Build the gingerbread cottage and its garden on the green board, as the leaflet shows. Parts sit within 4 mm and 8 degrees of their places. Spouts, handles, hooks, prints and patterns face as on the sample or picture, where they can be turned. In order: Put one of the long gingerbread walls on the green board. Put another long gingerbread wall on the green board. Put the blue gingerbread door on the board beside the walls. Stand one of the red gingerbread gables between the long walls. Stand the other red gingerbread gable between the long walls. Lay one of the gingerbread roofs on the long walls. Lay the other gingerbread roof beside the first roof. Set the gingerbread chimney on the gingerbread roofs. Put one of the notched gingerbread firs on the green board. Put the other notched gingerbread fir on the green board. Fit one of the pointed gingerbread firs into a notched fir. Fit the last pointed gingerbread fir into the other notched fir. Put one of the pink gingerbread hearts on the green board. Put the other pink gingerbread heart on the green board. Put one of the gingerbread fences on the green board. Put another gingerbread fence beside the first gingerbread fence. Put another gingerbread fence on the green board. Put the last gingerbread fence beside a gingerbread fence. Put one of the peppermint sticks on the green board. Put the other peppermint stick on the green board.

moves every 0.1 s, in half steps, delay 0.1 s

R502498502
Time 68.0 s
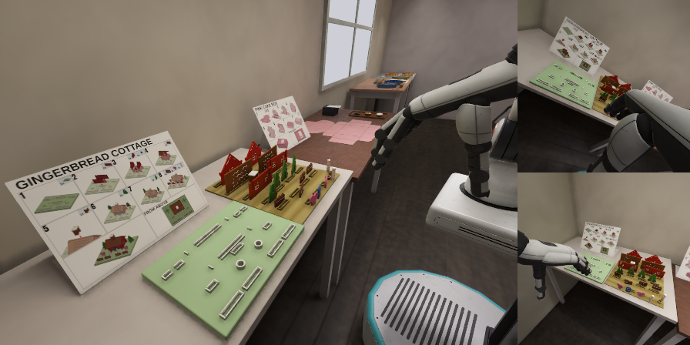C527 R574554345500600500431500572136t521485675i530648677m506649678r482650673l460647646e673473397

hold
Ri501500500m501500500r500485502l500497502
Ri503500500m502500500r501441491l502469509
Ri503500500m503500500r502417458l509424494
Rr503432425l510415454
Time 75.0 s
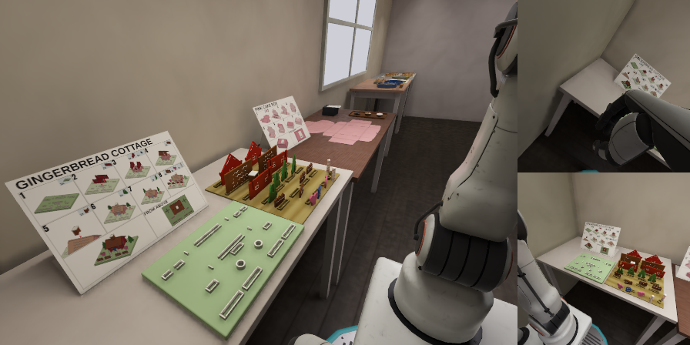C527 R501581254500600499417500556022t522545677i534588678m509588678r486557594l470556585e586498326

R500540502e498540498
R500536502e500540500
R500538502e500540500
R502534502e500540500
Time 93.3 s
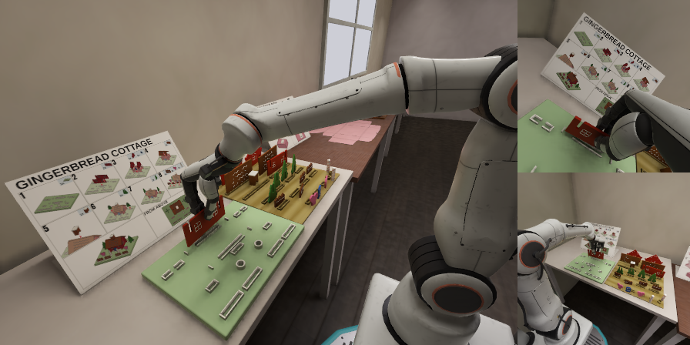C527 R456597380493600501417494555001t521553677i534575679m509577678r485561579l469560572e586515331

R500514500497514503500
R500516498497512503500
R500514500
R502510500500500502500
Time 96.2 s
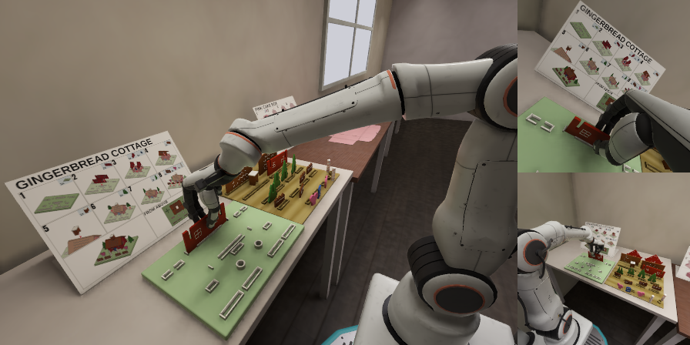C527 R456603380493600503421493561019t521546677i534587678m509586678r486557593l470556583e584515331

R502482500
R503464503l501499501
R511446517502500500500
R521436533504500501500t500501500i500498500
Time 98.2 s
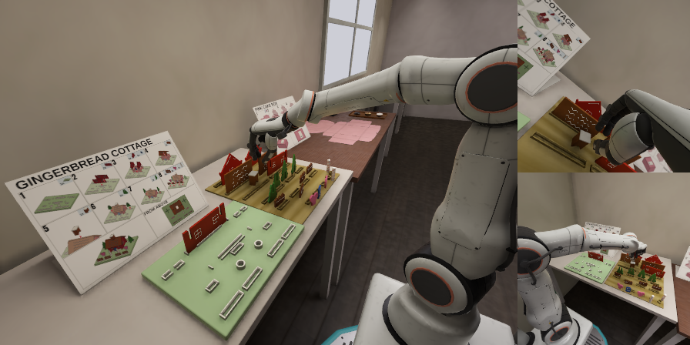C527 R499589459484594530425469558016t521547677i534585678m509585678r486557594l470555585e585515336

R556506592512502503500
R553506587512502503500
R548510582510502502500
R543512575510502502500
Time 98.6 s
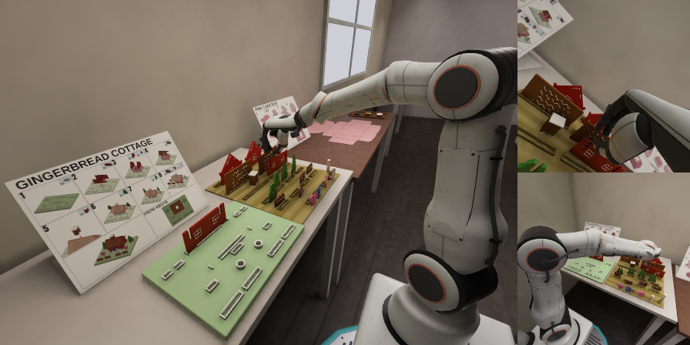C527 R511591479482592536426463556016t521547677i534585678m509585678r486557594l470555585e583516347

R533512556508502502500
R521510535506500501500
R511506517504500501500
R505504505
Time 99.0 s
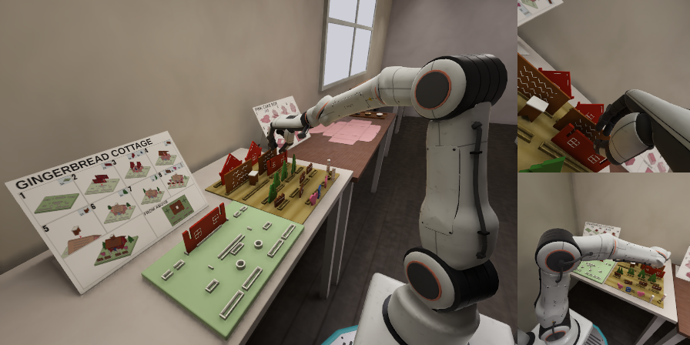C527 R516593488481590539426461555016t521547677i534585678m509585678r486557594l470555585e582518353

hold
R500500498
hold
hold
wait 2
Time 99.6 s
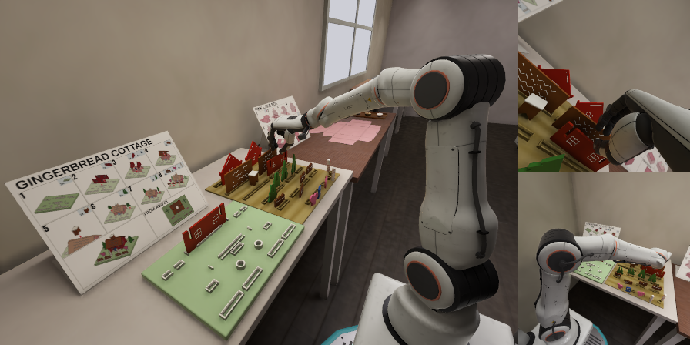C527 R516594489481590540427460555016t521547677i534585678m509585678r486557594l470555585e582518354

hold
R499498496
hold
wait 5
R504516501
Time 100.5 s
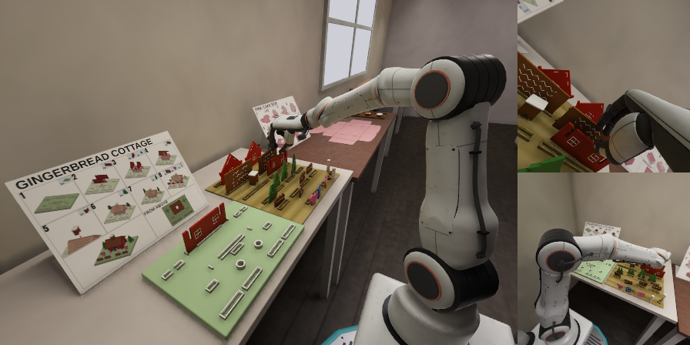C527 R516594489481590540427460555016t521547677i534585678m509585678r486557594l470555585e582518353

R504534501502500500500
R504540501
R502530500
R502520498
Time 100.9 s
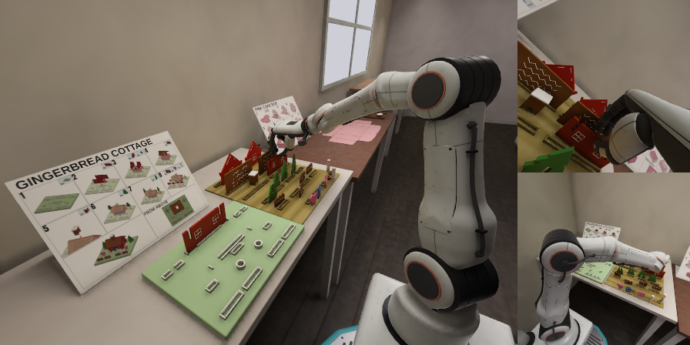C527 R516599489481589541427460555016t521547677i534585678m509585678r486557594l470555585e582519355

R500510498t500503500i500496500m500497500
R501502496495500493500t500505500i500494500m500495500
R503502495489500485500t500505500i500493500m500495500
R503500497487500483500t500505500i500493500m500495500
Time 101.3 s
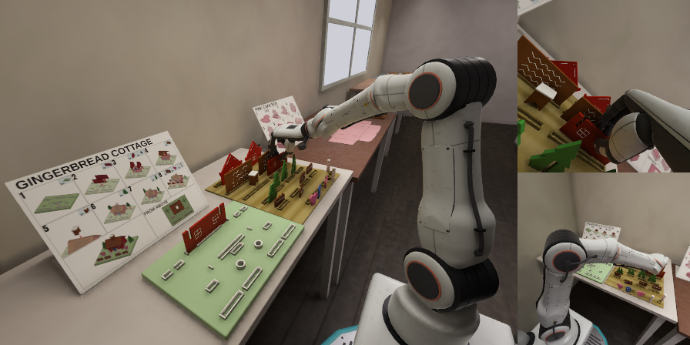C527 R517603489485591538425464556008t521551677i534580679m509581678r486557594l470555585e581519357

R503502497489500485500t500505500i500494499m500495500
R503500497494500490500t500500499i500498499m500495500
Rt501504499i499496499m500499500
Rt501508497i499495498m499499498r500500498l500501498
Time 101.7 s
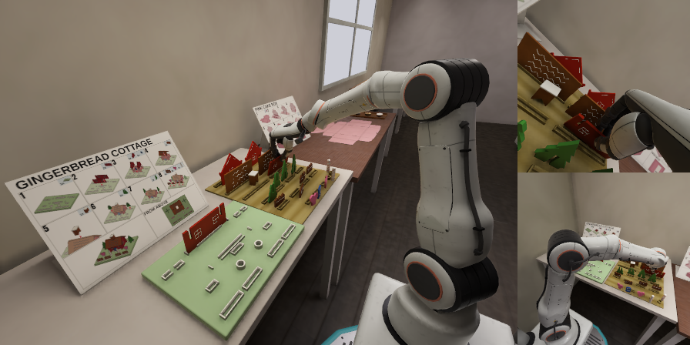C527 R518604488493594532422475558003t521551677i534576678m509576678r486557594l470555585e580520358

Rt501513497i499494498m499498498r500500496l501500496
Rt501512496m500497498r500500496l501501496
Ri498494498m500496498r500500496l501501496
R502496498r500500496l501501496
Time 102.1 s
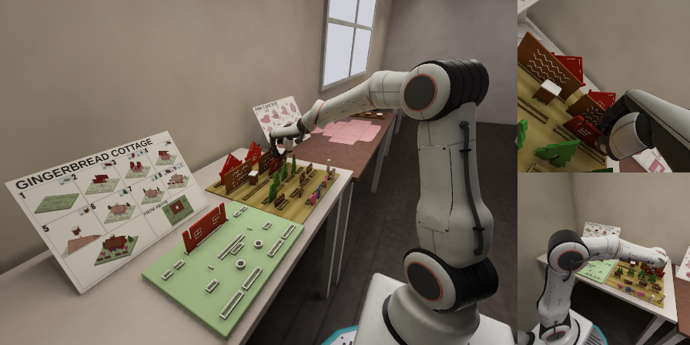C527 R518604488493594532422475558001t521554677i534575678m509578678r486557590l470556580e580520358

R502482498m499495498r500500496
R500462498r500501496l500501497
R498442491r500501496l500501497
R492430478498500500500
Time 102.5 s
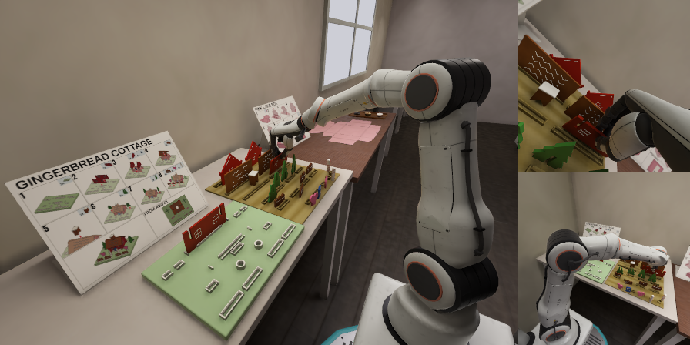C527 R518599488493594532422475558001t521554676i534575678m509577678r486557585l470558576e581519356

R483430453497500497500r499501497l500501497
R474438429497498497500
R468454411497498495500r499502498
R466470403497498495500
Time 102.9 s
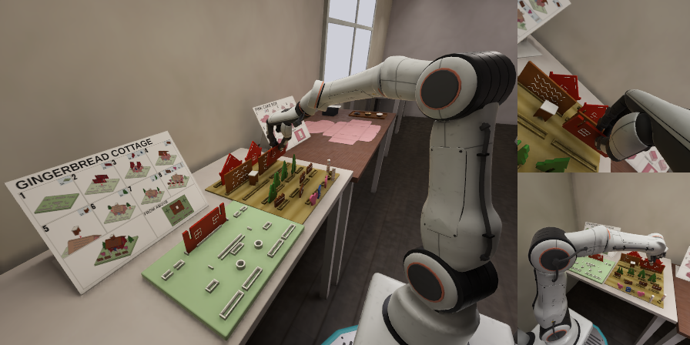C527 R514585476494595530422477558001t521554676i534575678m509577678r486558581l469559573e583516344

R462484400495498495500
R463492398495498497500r500502498l500501499
R462498400495498497500
R463502398495498495500
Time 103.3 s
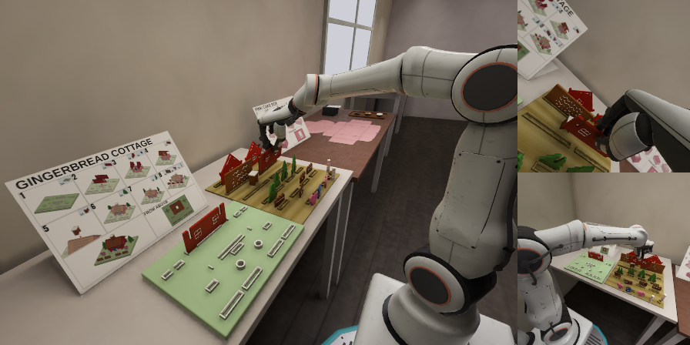C527 R506582454496596528421480558001t521554676i534575678m509577678r486560580l469560572e588515330

R463504398493498494500
R463504398493496496500
R464504400493496496500
R462506400495498495500
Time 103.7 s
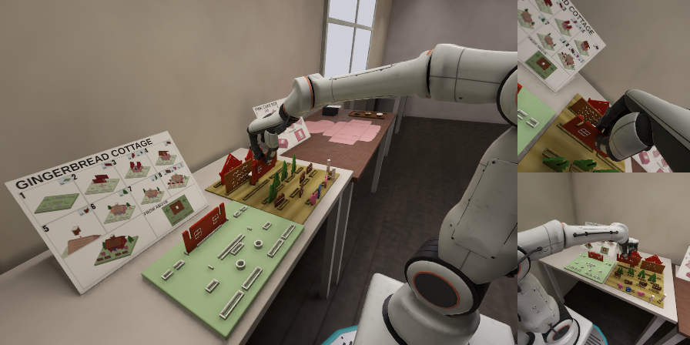C527 R498583433499597525419484557001t521554676i534575678m509577678r486561579l469560572e595515322

R463506398495498495500
R462504400495498497500
R462504400493498496500
R462506400493498496500
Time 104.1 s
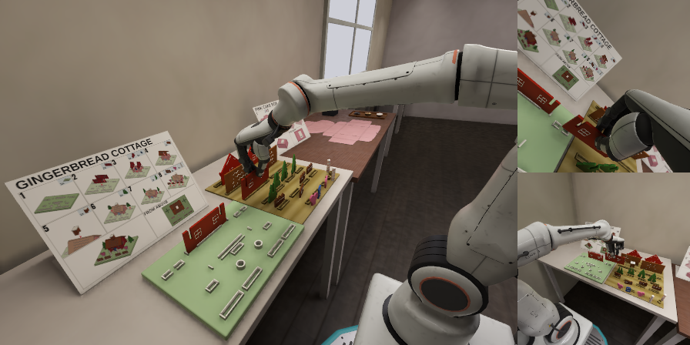C527 R490584410502597523418488557001t521554676i534575678m509577678r486561579l469560572e602516320

R464508400493496496500
R462510400493496494500
R462514402493498494500
R462518402493498496500
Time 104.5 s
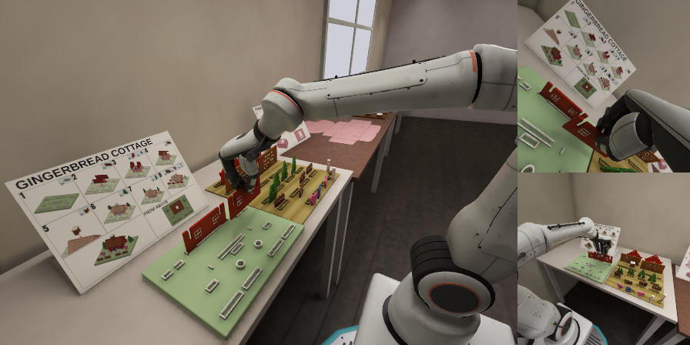C527 R482586389505598520417493556001t521554676i534575678m509577678r486561579l469560572e605516324

R468524411495498497500
R474528423495498497500
R481532445
R488528471496498499500
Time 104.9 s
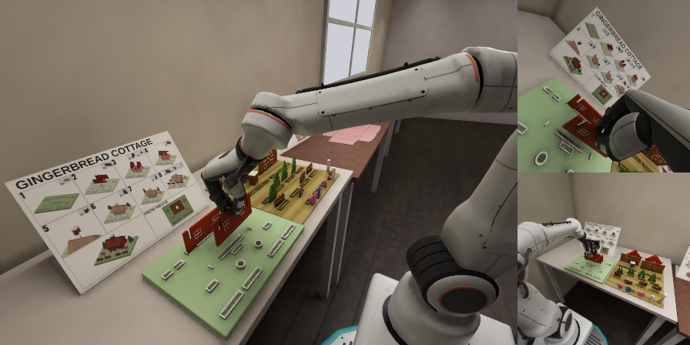C527 R476590372507598518417496555001t521554676i534575678m509577678r486561579l469560572e603516327

R496520489
R501510496
hold
R500500500
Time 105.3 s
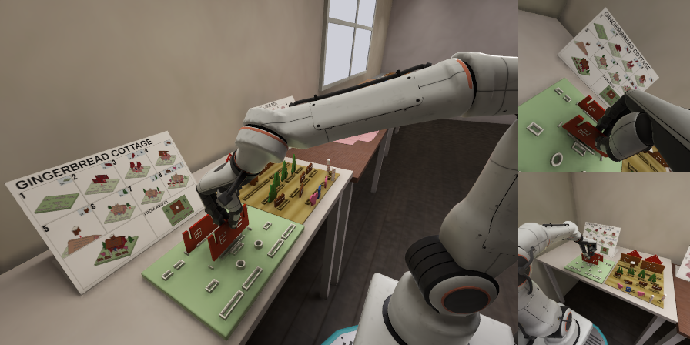C527 R475595367508598517416497555001t521554676i534575678m509577678r486561579l469560572e601515328

hold
hold
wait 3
R503500503
hold
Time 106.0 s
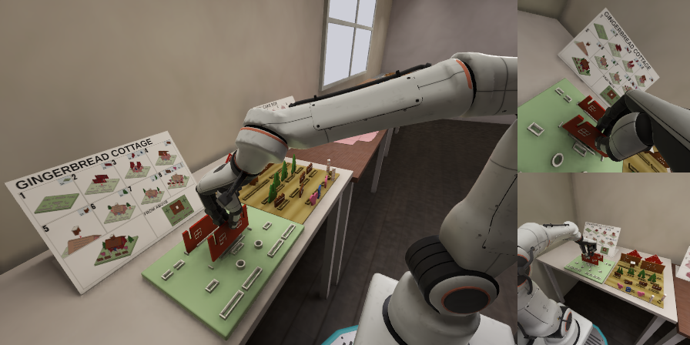C527 R474595367507598517416497555001t521554676i534575678m509577678r486561579l469560572e601515328

hold
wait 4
Rt502510497m500494497
hold
hold
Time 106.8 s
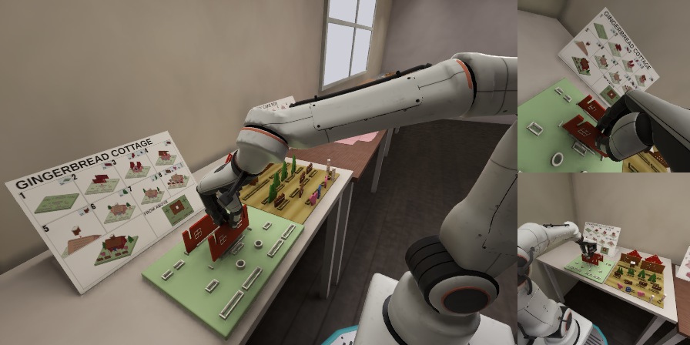C527 R475595368507598517416497555001t521554676i534575678m509577678r486561579l469560572e601515328

R500504500503508507500
R500510498506514511500
R502514498
R502514500
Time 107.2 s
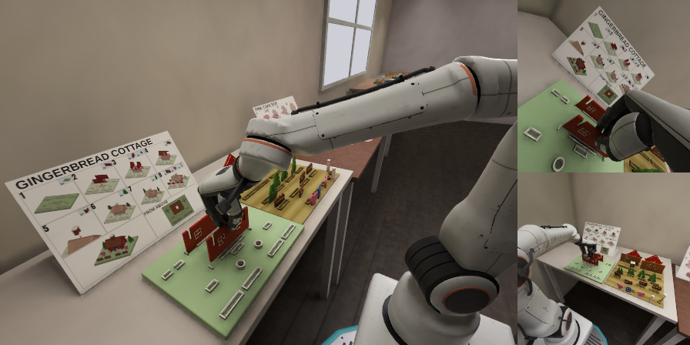C527 R474597367503598519420492560001t521554676i534575678m509577678r486561579l469560572e602516328

R502512502500500500500
R502508500
R503504503
R503504503
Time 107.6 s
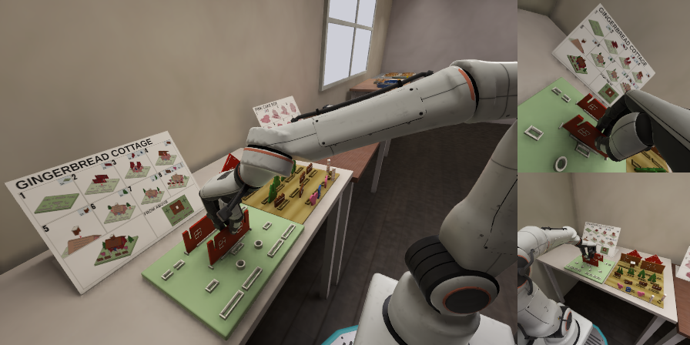C527 R474599368504598519420492560001t521554676i534575678m509577678r486561579l469560572e602515328

R502506500502500498500
R498506498505500497500
R498506498
R498504498502500498500
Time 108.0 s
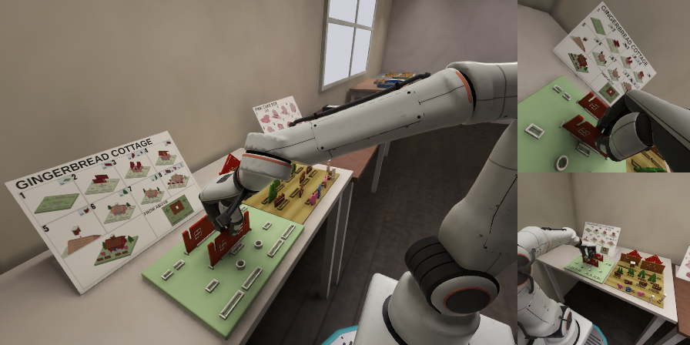C527 R474601368505598521420491559001t521554676i534575678m509577678r486561579l469560572e601515328

hold
hold
hold
R502498500t501505499i499497499m500497499
Rt500499500i500499500m500499500
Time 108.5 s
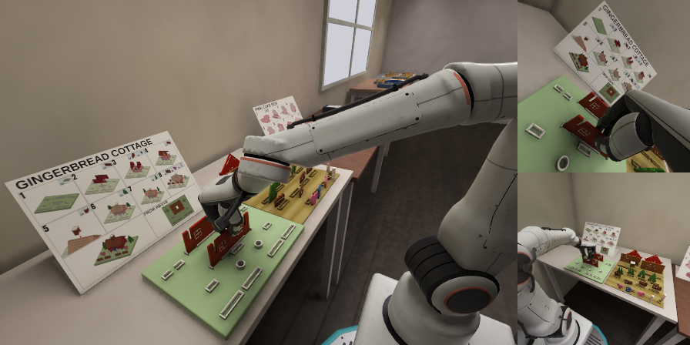C527 R474601367505598521420491559001t521553676i534575678m509577678r486561579l469560572e600515328

Ri500501500m500501500
Rt500499500i500502500m500502500
Rt500499500i500503500m500503500
Rt500498500i500503500m500503500
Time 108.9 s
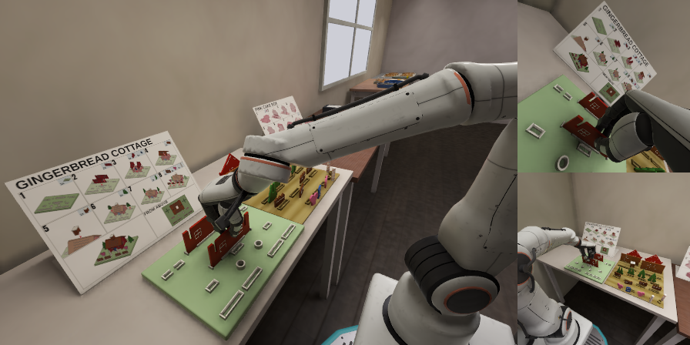C527 R474601367505598521420491559005t521551677i534577679m509579678r486561579l469560572e600515328

Rt500494500i500509500m500506500r500498505l501498505
Rt501496500l500498504
Rm500504500r500498510l501497508
R502494500r500498507l500499505
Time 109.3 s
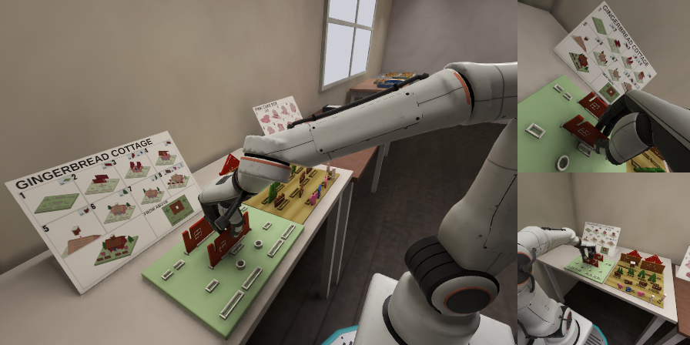C527 R474601367505598521420491559017t521547677i534586679m509585678r486559584l469558576e600515328

R502480500r500500505l500500504
R502462502r500500503l500500502
R505440507r500500503l501500502
R511426517498500502500t500498500i500502499m500502500l501500502
